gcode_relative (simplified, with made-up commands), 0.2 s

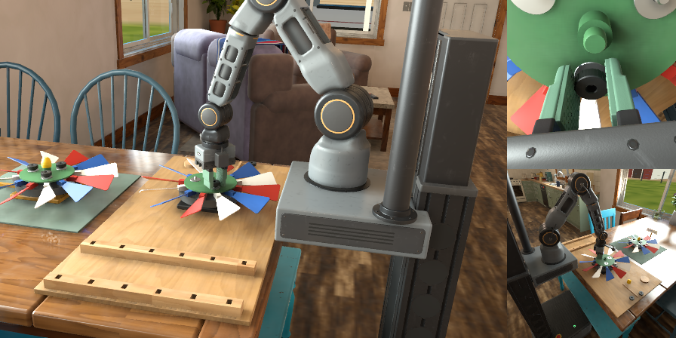R 383 -87 853, 0 0 -100, -74 -68 0, 27. Base. Camera 77 1111 1353, 15 -92 -35, -98 -18 4

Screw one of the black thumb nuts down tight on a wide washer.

G91 G1 X0.0 Y0.0 Z0.0 A0.0 B0.0 C-18.7 S0.0
